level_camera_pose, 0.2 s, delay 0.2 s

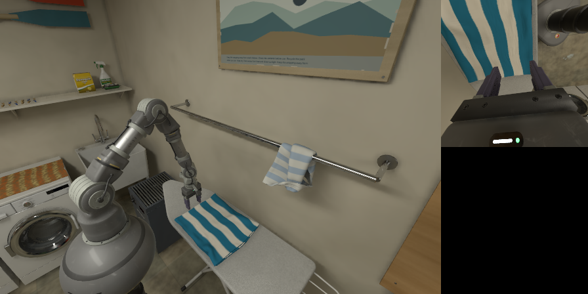R -175 769 818, 1 100 0, -73 1 -68, 62. Camera 1831, -2 46 89, 100 3 0
R456692455501600500427501432062

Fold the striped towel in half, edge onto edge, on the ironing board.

R452675455500600500427500432094
